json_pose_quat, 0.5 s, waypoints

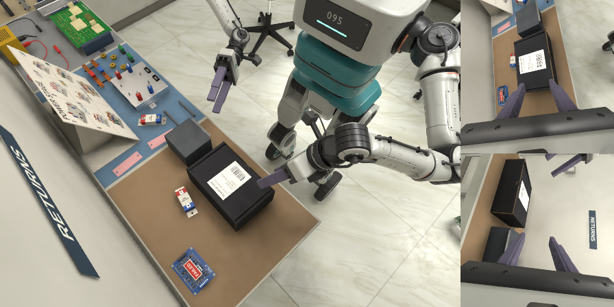R 481 -147 173, 88 45 -16, 18 -1 98, 60. L 550 153 185, 30 -44 -85, -94 4 -35, 60. Base. Camera 835 330 888, -32 -38 -87, -72 69 -4
{"right": {"position": [0.481, -0.147, 0.173], "rotation": [0.313, 0.423, 0.632, 0.569], "gripper": 0.060}, "left": {"position": [0.550, 0.153, 0.185], "rotation": [0.036, 0.635, -0.722, 0.274], "gripper": 0.060}, "base": [0.000, 0.000, 0.000]}

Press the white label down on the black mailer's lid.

{"right": {"position": [0.482, -0.146, 0.172], "rotation": [0.310, 0.418, 0.634, 0.572]}, "left": {"position": [0.547, 0.171, 0.192], "rotation": [0.038, 0.634, -0.723, 0.271]}}
